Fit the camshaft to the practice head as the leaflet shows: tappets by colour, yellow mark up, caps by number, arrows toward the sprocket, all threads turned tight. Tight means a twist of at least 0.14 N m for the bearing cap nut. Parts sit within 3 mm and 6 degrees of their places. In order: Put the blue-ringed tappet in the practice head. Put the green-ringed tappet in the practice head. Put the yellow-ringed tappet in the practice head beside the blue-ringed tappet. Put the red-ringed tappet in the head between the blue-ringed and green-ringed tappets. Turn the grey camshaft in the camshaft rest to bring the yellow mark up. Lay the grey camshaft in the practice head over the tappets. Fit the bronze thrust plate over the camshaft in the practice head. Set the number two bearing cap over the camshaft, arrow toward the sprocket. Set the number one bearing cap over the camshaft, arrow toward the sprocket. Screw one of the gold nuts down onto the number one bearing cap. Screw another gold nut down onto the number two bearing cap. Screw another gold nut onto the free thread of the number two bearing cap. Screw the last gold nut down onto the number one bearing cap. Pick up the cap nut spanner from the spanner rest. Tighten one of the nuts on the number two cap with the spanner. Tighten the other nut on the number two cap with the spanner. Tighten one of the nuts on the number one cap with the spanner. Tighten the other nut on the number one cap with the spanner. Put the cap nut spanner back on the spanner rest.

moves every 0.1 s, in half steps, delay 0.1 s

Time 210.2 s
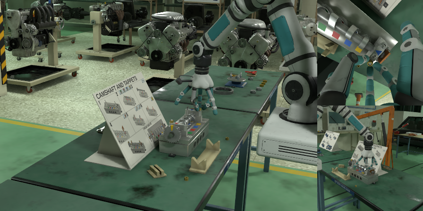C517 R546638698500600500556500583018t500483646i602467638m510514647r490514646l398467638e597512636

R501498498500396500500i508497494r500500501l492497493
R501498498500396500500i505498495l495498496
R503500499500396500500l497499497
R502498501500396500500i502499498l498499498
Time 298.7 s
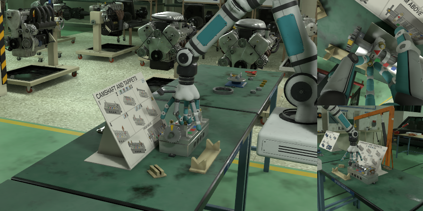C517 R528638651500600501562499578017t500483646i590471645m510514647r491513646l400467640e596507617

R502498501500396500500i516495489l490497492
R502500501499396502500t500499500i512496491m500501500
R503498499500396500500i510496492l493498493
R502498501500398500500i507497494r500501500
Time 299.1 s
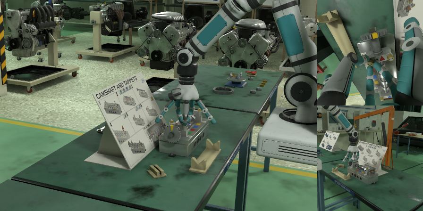C517 R528638651500600500490500600018t500483646i607466634m510514646r490513646l391465633e596507617

R502498501500398500500l497499497
R504500501500396500500
R504498501500396500500
R502498501500396500500i501500499
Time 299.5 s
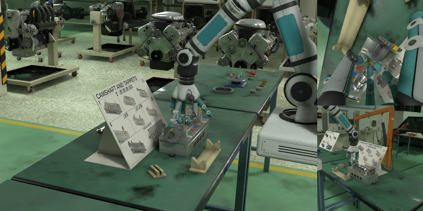C517 R529638651500600500424500565019t500482646i612463630m510514647r490514646l390465632e596507617

R502498501500396500500l496499496
R503498499500396500500
R502498501500396500500
R502498501500396500500
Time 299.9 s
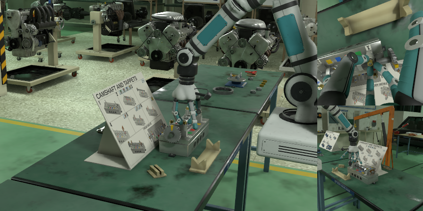C517 R528638651500600500400500493019t500482646i613463629m510514647r490514646l390465632e596507617

R502498501500396500500
R503498499500396500500
R503498499500398500500
R502500501500398500500
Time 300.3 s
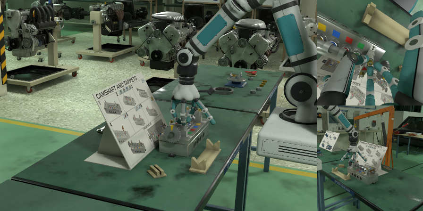C517 R528638651500600500433500425019t500482646i613463629m510514647r490514646l390465632e596507617

R504500501500396500500
R504498501500396500500
R502498501500396500500
R502498501500396500500
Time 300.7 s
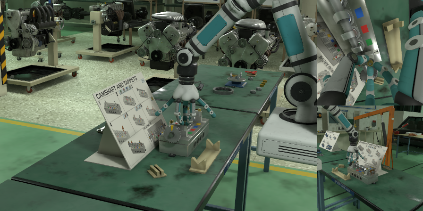C517 R528638651500600500504500400019t500482646i613463629m510514647r490514646l390465632e596507617

R503498499500396500500
R503498499499396502500
R504498501499424502500
R504498501500466500500
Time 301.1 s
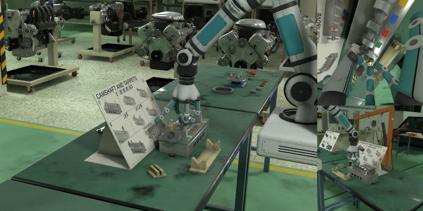C517 R528638651500600500571500430019t500482646i613463629m510514647r490514646l390465632e596507617

R502498501500492500500
hold
Rl497499497
Rt500503500m498497500r502497500
R504498501500502500500t500504500m497496500r502496500
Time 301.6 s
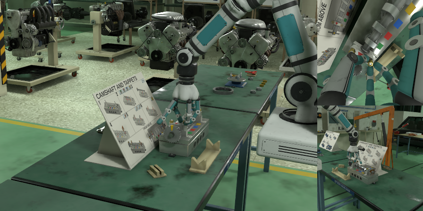C517 R528638651500600500577500436019t500482646i613463629m510514647r490514646l390465632e596507617

Rt500505500m497496500r503496500
R503498499500502500500t500505500m497496500r503496500
R503498499500510500500t500505500r500500499
R502500501500520500500t500503498i499500501m498497498r502497498l498499498
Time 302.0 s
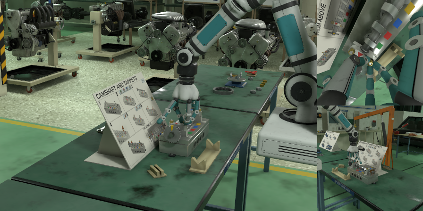C517 R528638651500600500575500434011t500487647i613463629m508511648r492511648l389464631e596507617

R502500501500546500500t500506496i496501503m496495496r504494496l501500500
R502500501500578500500t500507494i494502505m495494494r505492495l504501504
R502498501500598500500t500506496i494502505m495495496r504493496l507502505
R502498501500604500500t500507496i494502505m494495496l506502505
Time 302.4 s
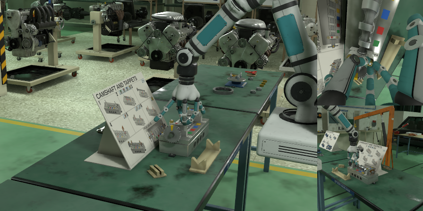C517 R529638651501600500541499409010t500488646i608465632m508510646r492511646l393465634e596507617

R502498501502604501500t500508495i494502505m494494495r505492495l506502504
R502498501502604501500i494502504l506502504
R502496501500604500500i494502504
R502496501500604500500i494502504m494495496l505502503
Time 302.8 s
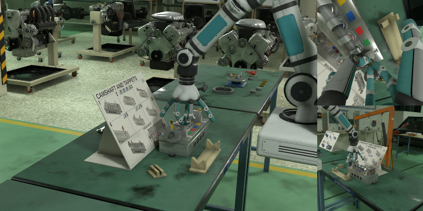C517 R529638651500600500466500406010t500488646i601467638m508510646r492511646l401468640e596507617

R502496501500606500500i493502504l506502503
R502496501499606502500i493502504
R502496501499604502500i493502504l505501502
R502496501500604500500i495502503m493495496l505501502
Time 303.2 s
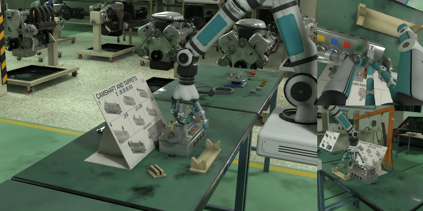C517 R528638651500600500409500458010t500487646i594469643m508510646r492511646l407470643e596507617

R502496501500604500500
R502496501500604500500
R504496501500604500500
R504496501500604500500
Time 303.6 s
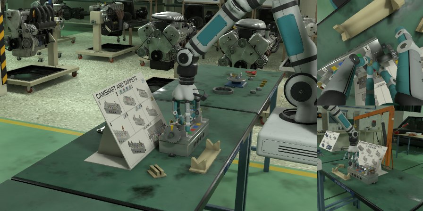C517 R528638651500600500406500533010t500487646i590471645m507510646r492511646l411471645e596507617

R502496501500606500500
R502496501500606500500
R504496501500604500500
R504496501500604500500
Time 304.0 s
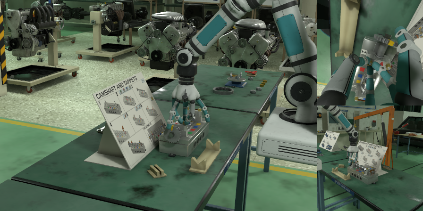C517 R528638651501600500456500590010t500487646i590471645m507510646r492511646l411471645e596507617

R502496501499604502500
R503496499499604502500
R503496499500604500500
R502496501500606500500
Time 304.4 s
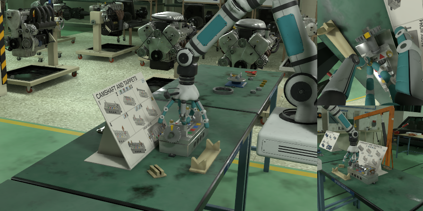C517 R528638651500600500531500595010t500487646i590471645m507510646r492511646l411471645e596507617

R502496501500606500500
R503496499500604500500
R503496499500604500500
R503496499500604500500
